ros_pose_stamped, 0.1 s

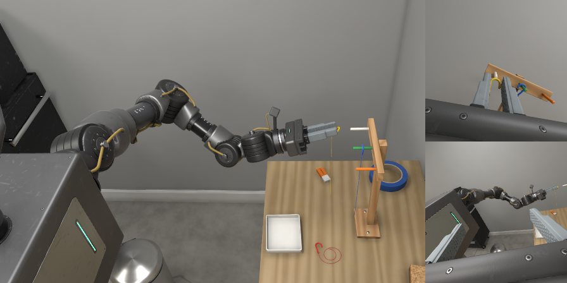R 429 -81 562, -35 93 -12, 93 33 -16, 110. L 598 531 320, 97 7 23, 2 -98 21, 19. Camera 524 -303 1082, -21 71 -68, 98 14 -16
right_pose: {position: {x: 0.4288, y: -0.0805, z: 0.5622}, orientation: {x: -0.476, y: -0.577, z: -0.331, w: 0.575}}
right_gripper: {position: 0.1100}
left_pose: {position: {x: 0.5981, y: 0.5314, z: 0.3203}, orientation: {x: 0.615, y: 0.089, z: 0.782, w: 0.058}}
left_gripper: {position: 0.0188}

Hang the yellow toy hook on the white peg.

right_pose: {position: {x: 0.4288, y: -0.0806, z: 0.5623}, orientation: {x: -0.476, y: -0.577, z: -0.332, w: 0.575}}
left_pose: {position: {x: 0.6073, y: 0.5303, z: 0.3238}, orientation: {x: 0.589, y: 0.095, z: 0.801, w: 0.059}}
left_gripper: {position: 0.0000}
